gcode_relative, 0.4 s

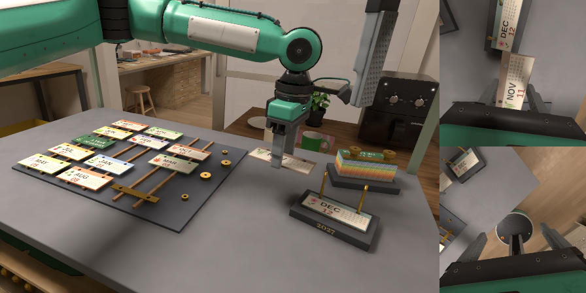R 498 -59 334, 0 0 -100, 0 -100 0, 110. L 642 217 136, -1 0 -100, -91 -42 1, 57. Base. Camera 269 -131 387, 48 76 -43, 86 -51 4

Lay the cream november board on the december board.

T1 G91 G1 X-0.1 Y-1.1 Z0.0
T2 G91 G1 X64.8 Y-72.2 Z-2.5 A0.2 B0.1 C-3.5 S46.0
